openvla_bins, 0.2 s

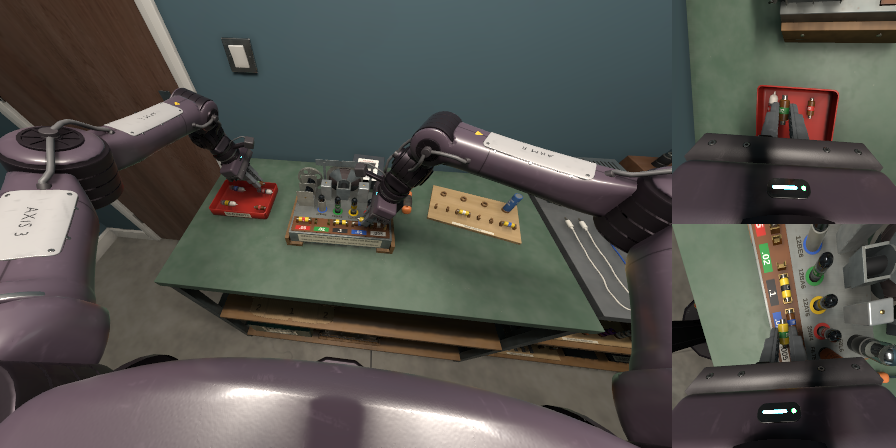R 84 -13 620, -34 49 80, 20 -80 57, 13. L -263 -141 750, 35 46 81, -12 88 -45, 13. Base. Camera 608, 0 -60 -80

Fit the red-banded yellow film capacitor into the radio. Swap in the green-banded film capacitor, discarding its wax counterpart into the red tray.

92 121 131 128 120 124 1 127 135 140 128 128 128 1 128 128 128
